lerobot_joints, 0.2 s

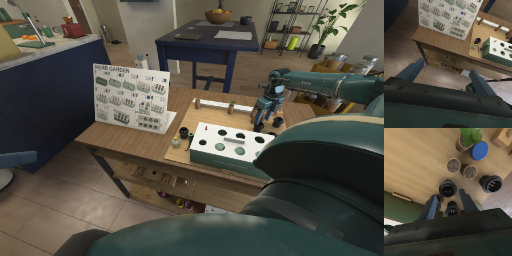R joints 48 92 -65 80 -86 74 -2, 335 -625 87, -1 -1 -100, -19 -98 1, 54. L joints 119 68 -102 131 -87 52 -158, 429 149 319, 50 -51 -70, -71 -71 1, 110. Torso joints 380. Base. Head -35 44. Camera 97 -47 532, 59 -42 -69, -58 -82 0
{"right_j1.pos": 47.8, "right_j2.pos": 92.2, "right_j3.pos": -64.6, "right_j4.pos": 79.5, "right_j5.pos": -85.8, "right_j6.pos": 74.3, "right_j7.pos": -2.0, "right_grip.pos": 49, "left_j1.pos": 118.7, "left_j2.pos": 68.1, "left_j3.pos": -101.7, "left_j4.pos": 130.7, "left_j5.pos": -87.4, "left_j6.pos": 51.6, "left_j7.pos": -157.8, "left_grip.pos": 100, "t1.pos": 380.0, "forward.pos": 0.0, "left.pos": 0.0, "turn_left.pos": 0.0, "pan.pos": -35.1, "tilt.pos": 43.5}

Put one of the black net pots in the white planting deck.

{"right_j1.pos": 47.5, "right_j2.pos": 91.9, "right_j3.pos": -64.9, "right_j4.pos": 78.7, "right_j5.pos": -85.2, "right_j6.pos": 73.5, "right_j7.pos": -2.7, "right_grip.pos": 49, "left_j1.pos": 118.7, "left_j2.pos": 68.1, "left_j3.pos": -101.7, "left_j4.pos": 130.7, "left_j5.pos": -87.4, "left_j6.pos": 51.6, "left_j7.pos": -157.8, "left_grip.pos": 100, "t1.pos": 380.0, "forward.pos": 0.0, "left.pos": 0.1, "turn_left.pos": 0.0, "pan.pos": -35.1, "tilt.pos": 43.5}
